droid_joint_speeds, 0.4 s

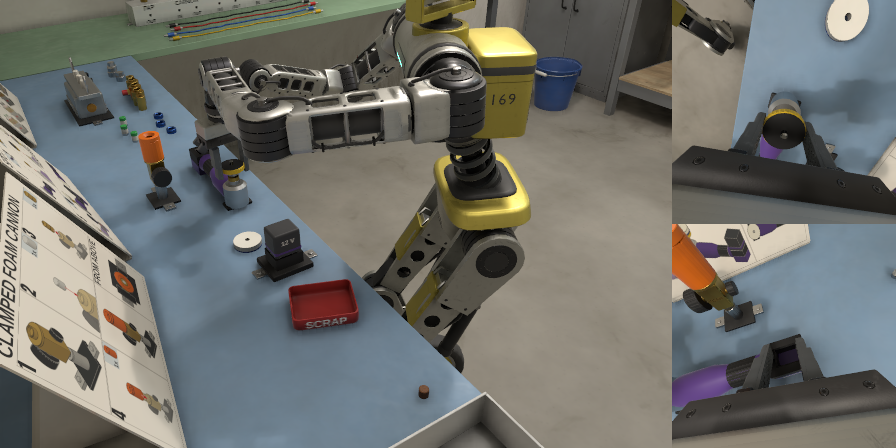R joints 33 38 -32 104 -140 65 13, 562 -185 65, 67 29 -69, 40 -92 0, 33. L joints 86 10 -89 80 -93 89 -165, 462 -13 89, 0 -1 -100, 82 57 -1, 50. Torso joints 382. Base. Camera 241 1088 680, 0 -83 -56, -100 2 -4

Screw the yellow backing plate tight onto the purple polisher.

[0.00, 0.00, 0.00, 0.00, 0.00, 0.00, 0.00, 0.70, -0.02, -0.01, 0.01, 0.00, -0.03, 0.03, 1.77, 0.42, 0.000, 0.000, 0.000, 0.000]
